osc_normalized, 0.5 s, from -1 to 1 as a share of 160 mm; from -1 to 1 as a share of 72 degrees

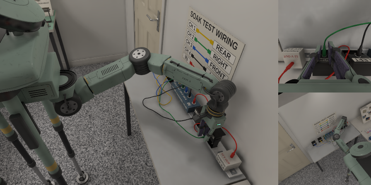R 772 -244 68, -4 0 -100, -1 100 0, 20. Base. Camera 374 -657 756, 19 73 -66, 97 -26 -1

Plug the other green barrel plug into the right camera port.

[-0.001, 0.002, 0.115, 0.000, 0.000, 0.000, 0.33, -0.002, 0.000, 0.000]
